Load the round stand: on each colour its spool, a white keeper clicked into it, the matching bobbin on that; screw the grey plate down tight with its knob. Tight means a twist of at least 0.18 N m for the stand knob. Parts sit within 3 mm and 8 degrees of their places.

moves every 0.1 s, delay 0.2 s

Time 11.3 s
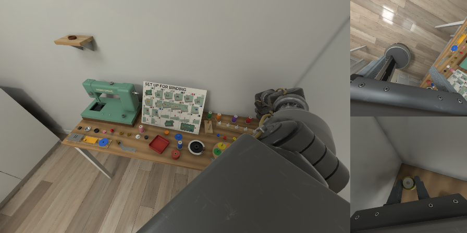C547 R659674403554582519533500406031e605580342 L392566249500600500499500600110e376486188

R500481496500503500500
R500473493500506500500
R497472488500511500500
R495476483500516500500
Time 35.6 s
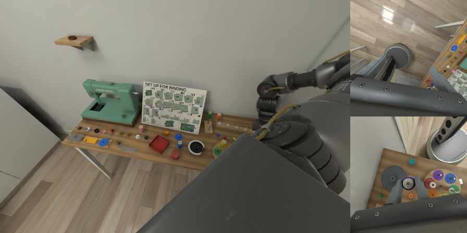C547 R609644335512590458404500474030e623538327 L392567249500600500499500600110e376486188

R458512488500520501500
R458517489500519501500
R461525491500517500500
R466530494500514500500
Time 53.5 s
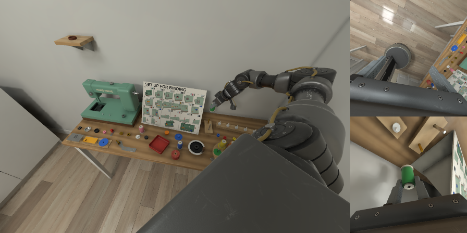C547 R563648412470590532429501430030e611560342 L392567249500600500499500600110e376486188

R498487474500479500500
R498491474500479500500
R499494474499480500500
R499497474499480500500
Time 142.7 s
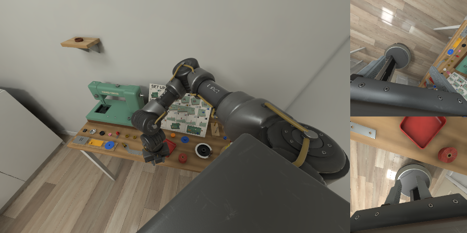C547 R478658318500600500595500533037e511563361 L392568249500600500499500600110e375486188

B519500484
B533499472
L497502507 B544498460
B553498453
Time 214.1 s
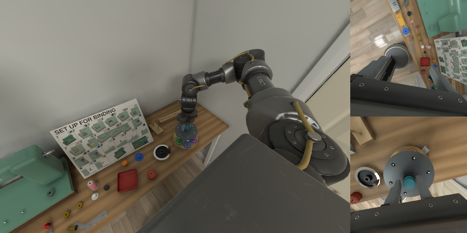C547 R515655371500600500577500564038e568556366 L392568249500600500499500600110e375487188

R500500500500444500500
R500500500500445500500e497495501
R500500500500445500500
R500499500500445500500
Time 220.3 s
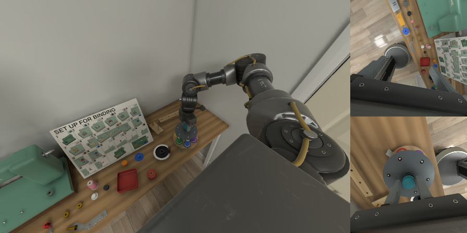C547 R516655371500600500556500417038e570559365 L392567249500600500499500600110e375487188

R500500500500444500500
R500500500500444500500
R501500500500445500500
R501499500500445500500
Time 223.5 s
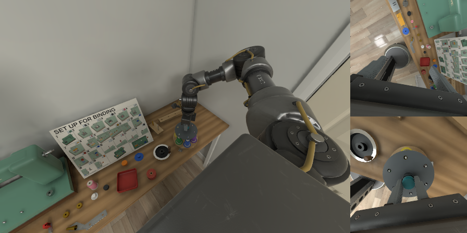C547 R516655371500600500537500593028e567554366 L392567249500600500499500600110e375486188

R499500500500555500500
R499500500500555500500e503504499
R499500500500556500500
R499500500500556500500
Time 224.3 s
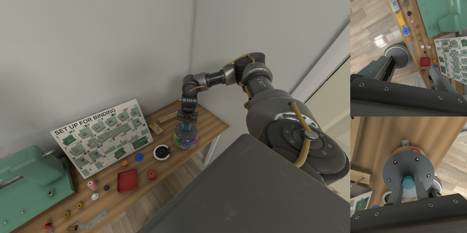C547 R516655371500600500593500463028e569558365 L392568249500600500499500600110e375487189

R499500500500556500500
R499500500500556500500e499502500
R499500500500556500500
R499500500500556500500
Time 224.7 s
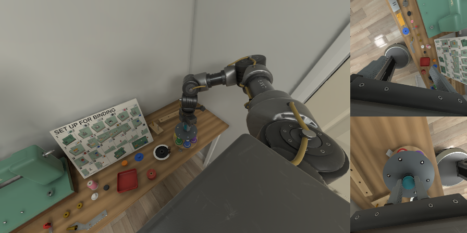C547 R516655371500600500540500408028e570560365 L392567249500600500499500600110e375487188

R499500500500556500500
R499500500500556500500
R499500500499556500500e499502500
R499500500499555500500
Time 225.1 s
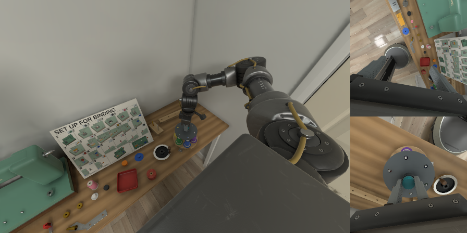C547 R516655371500600500463500407028e570562364 L392567249500600500499500600110e375487188

R499500500500544500500
R499500500500524500500
hold
hold
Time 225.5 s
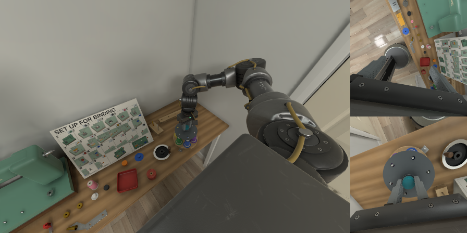C547 R516655371500600500413500450028e571563364 L392567249500600500499500600110e375487188

hold
R499500500500500500510
hold
hold
R500500500500499500500
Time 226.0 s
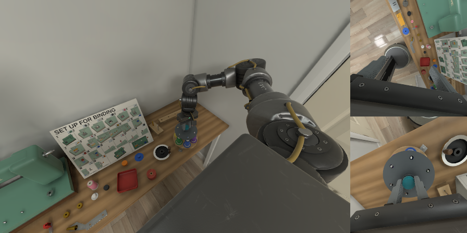C547 R516655371500600500412500453028e571563364 L392567249500600500499500600110e375487188

R501500500500487500500
R501500500500467500500
R500500500500452500500
R500500500500446500500e499494501
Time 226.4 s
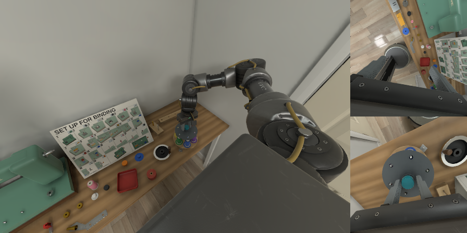C547 R516655371500600500415500447038e571563364 L392567249500600500499500600110e375487188

R500500500500444500500
R500499499500444500500
R500500499500444500500
R500500500500444500500
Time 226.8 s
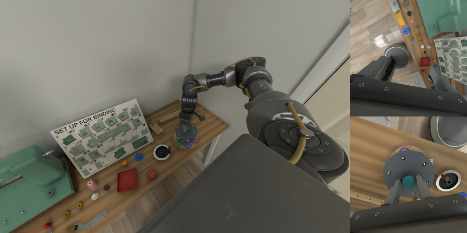C547 R516656371500600500471500404038e570562365 L392568249500600500499500600110e375487188

R500500500500444500500e498495501
R500499500500445500500
R500499500500444500500
R500500500500444500500e498495501
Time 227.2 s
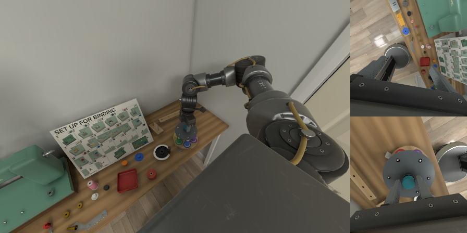C547 R516656371500600500547500412038e570561365 L392568249500600500499500600110e375487188

R500500500500445500500
R500500500500444500500
R500500500500444500500e498493501
R500500500500444500500
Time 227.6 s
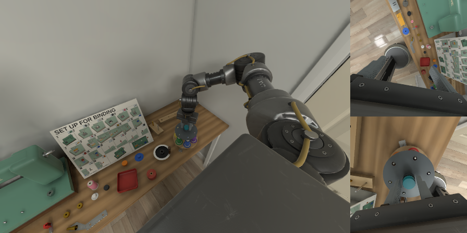C547 R516655371500600500596500471038e569558365 L392568249500600500499500600110e375487188

R500499500500444500500
R500500500500444500500
R500500500500444500500
R500500500500444500500e497493501
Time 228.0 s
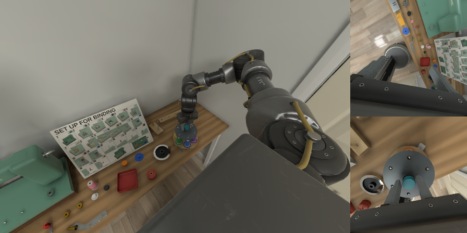C547 R516655371501600500588500547038e568556366 L392568249500600500499500600110e375487188

R500500500500444501500
R500500500500445500500
R500500499500444500500
R500499499500443500500
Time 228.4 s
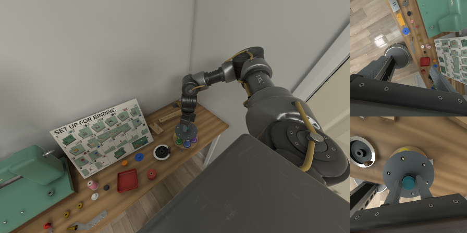C547 R515655371500600500530500596038e567554366 L392568249500600500499500600110e375487188

R500499500499444500500e496492501
R500500500500444500500
R500500500500456500500
R501500500500477500500
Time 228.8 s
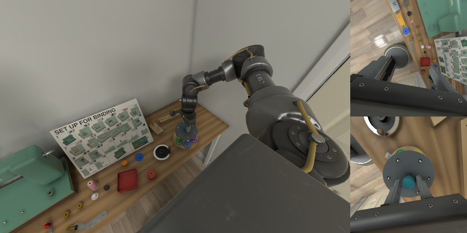C547 R516655371500600500453500588038e566553366 L392568249500600500499500600110e375487188

hold
hold
R500500499500500500479
hold
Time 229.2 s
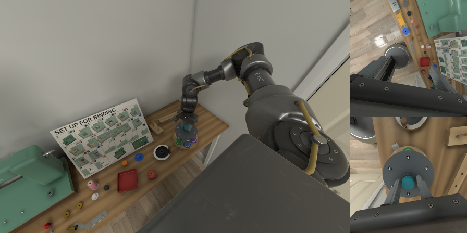C547 R516656371500600500422500563038e566551366 L392568249500600500499500600110e375487188

hold
R500500500
hold
hold
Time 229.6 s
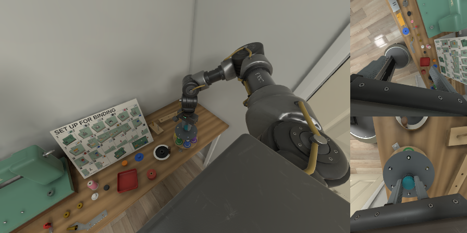C547 R516656370500600500422500563028e566551366 L392568249500600500499500600110e375487188

R500500501500513500500
R500500501500534500500
R500500500500550500500
R500500500500557500500
R500500500500558500500e501503500
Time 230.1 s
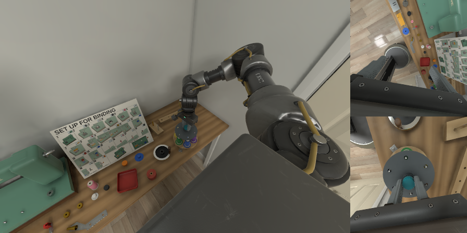C547 R516656371500600500430500572028e566552366 L392568249500600500499500600110e375487189

R500500500500557500500
R500500500500557500500
R500500500500558500500
R500500500500558500500
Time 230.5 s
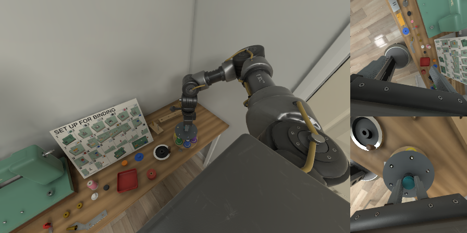C547 R516655371500600500511500599028e567553366 L392567249500600500499500600110e375487188

R500500500500557500500e500502500
R500500499500558500500
R500500499500558500500
R500500499500558500500
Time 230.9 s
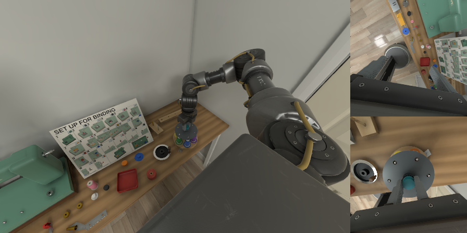C547 R516655371500600500580500561028e568556366 L392567249500600500499500600110e375487188

R499500499500558500500
R499500499500558500500
R499500499500558500500e499503500
R499500499500557500500
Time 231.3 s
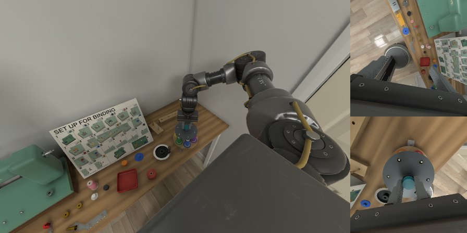C547 R516655371500600500599500484028e569558365 L392567249500600500499500600110e375486188

R499500499500558500500
R499500499500558500500
R499500499500558500500
R499500500500552500500e501503499
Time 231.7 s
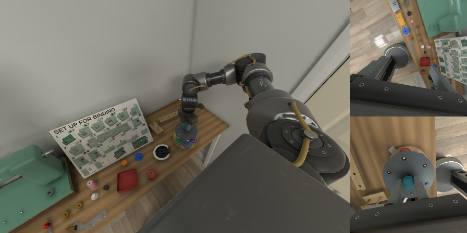C547 R516655371500600500556500417028e570559365 L392567249500600500499500600110e375486188

R498500500500542500500
R498500500500534500500
R498500500500531500500
R499500500500531500500
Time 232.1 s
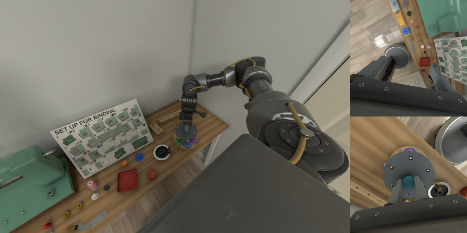C547 R516656371500600500487500401028e570562365 L392568249500600500499500600110e375487189

R499500500501531500500
R499500500501531500500e500500500
R499500500501531500500
R499500500500531500500
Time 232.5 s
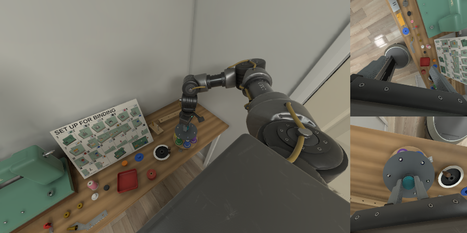C547 R516656370500600499446500416028e571563364 L392568249500600500499500600110e375487189

R499500501500531500500
R499500501500531500500
R499500501500532500500
R500500500500493500500
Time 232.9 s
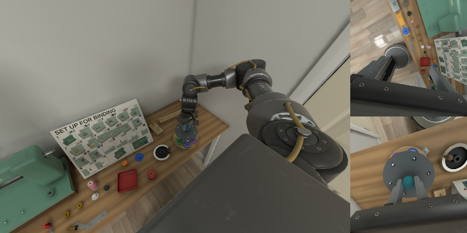C547 R516656370500600500416500446028e571564364 L392568249500600500499500600110e375487189

hold
hold
hold
hold
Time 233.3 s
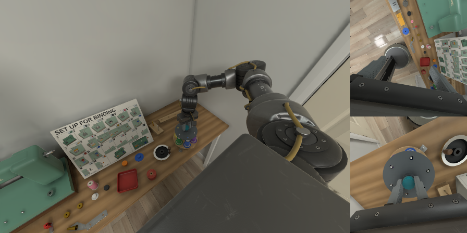C547 R516656370500600500413500451028e571565364 L392568249500600500499500600110e375487189

R500500500500502500500
R500500500500504500510
R500500500500505500509
hold
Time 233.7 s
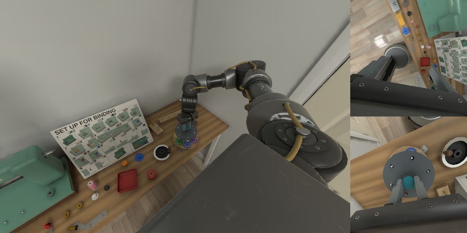C547 R516656370500600500413500451028e571565364 L392568249500600500499500600110e375487189

hold
R500498500
R500491500
R498483501501500500523e500485502
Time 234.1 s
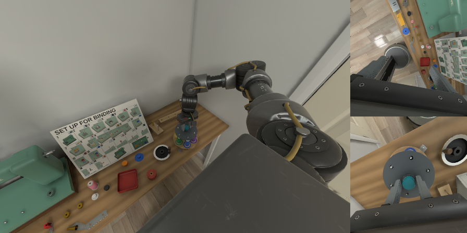C547 R516656370500600500411500454037e571565364 L392568249500600500499500600110e375487189

R492478503e491477505
R484476507e482472507
R473475513e472474508
R465475519e464475508 Le500500500
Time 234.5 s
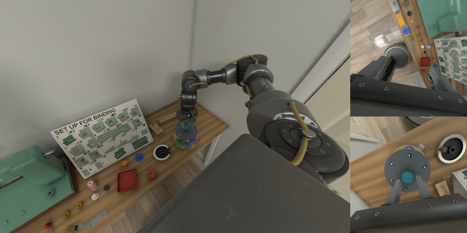C547 R514649371500600500411500454043e570560365 L392568249500600500499500600110e375487189

R464477525e462476506
R470479527e464477503
R484482527e477480501
R499485526e492486500
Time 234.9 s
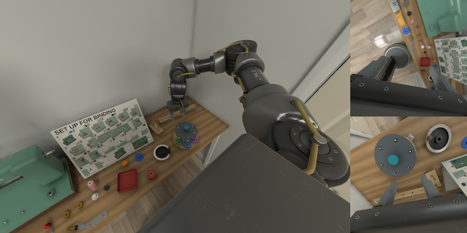C547 R501639380500600500411500454060e558549368 L392568249500600500499500600110e375487188

R517485524e510490499
R531484522e523490497
R539483518
R540483513e530489494
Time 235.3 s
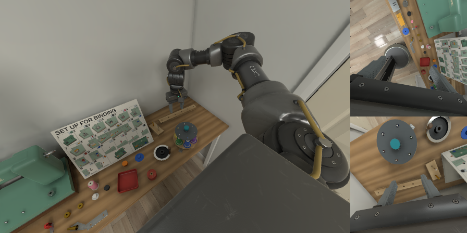C547 R502634390500600500411500454060e553544368 L392569249500600500499500600110e375487189

R533485508e524486494
R522490505e517489495
R511495502
R504499501
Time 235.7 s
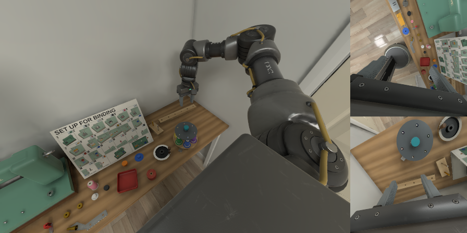C547 R516627395500600500411500454060e565538365 L392568249500600500499500600110e375487189

hold
hold
hold
hold
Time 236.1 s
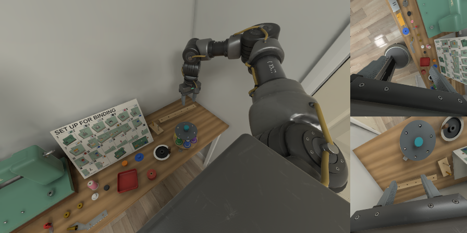C547 R519626395500600500411500454060e567537365 L392568249500600500499500600110e375487188

hold
hold
hold
hold
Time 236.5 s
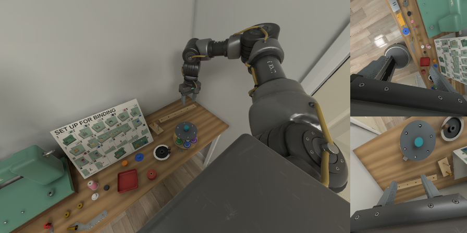C547 R518626395500600500411500454060e567537365 L392568249500600500499500600110e375487189

hold
hold
hold
hold
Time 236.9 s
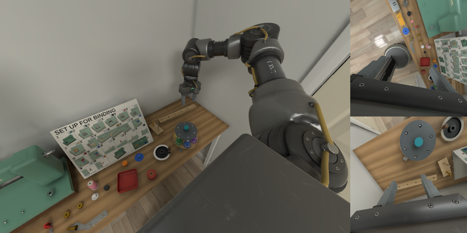C547 R518626395500600500411500454060e567537365 L392568249500600500499500600110e375487189

done
